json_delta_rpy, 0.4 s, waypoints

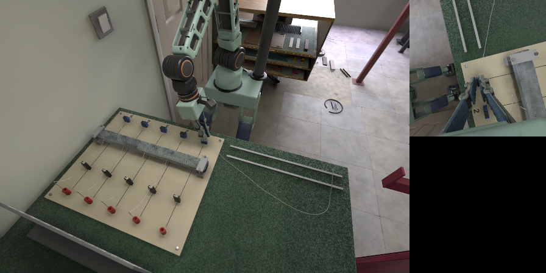R 432 23 57, -1 26 -97, 100 2 0, 10. Base. Camera 873 201 644, -58 -23 -78, -35 94 -2

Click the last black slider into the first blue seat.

{"arm": {"position": {"x": -0.1, "y": -0.4, "z": -10.3}, "rotation": {"roll": 0.0, "pitch": 0.0, "yaw": 0.1}, "grip": 0.00}, "base": {"forward": 0.0, "left": 0.1, "turn_left": 0.0}}
